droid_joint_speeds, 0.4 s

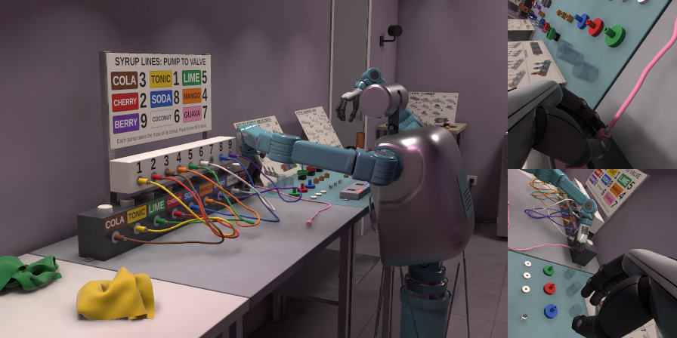R joints 138 80 -72 94 128 -96 -20, 425 -372 288, 8 17 -98, 58 79 19, 25, tips 15 27 124, 24 67 126, 7 67 125. L joints 118 21 -96 65 114 -63 -56, 662 74 64, 27 13 -95, 2 99 14, 9, tips 18 -37 124, 23 -61 126, 7 -60 125. Torso joints 151. Base. Camera -335 2016 520, 44 -88 -18, -89 -45 0

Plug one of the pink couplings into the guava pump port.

[0.00, 0.00, 0.00, 0.00, 0.00, 0.00, 0.00, 0.74, 0.000, 0.000, 0.000, 0.000, 0.000, 0.000, 0.000, 0.000, 0.000, -0.01, -0.02, 0.01, -0.06, 0.00, -0.01, -0.01, 1.00, 0.000, 0.000, 0.000, 0.000, 0.000, 0.000, 0.000, 0.000, 0.000, 0.000, 0.000, 0.000, 0.000]
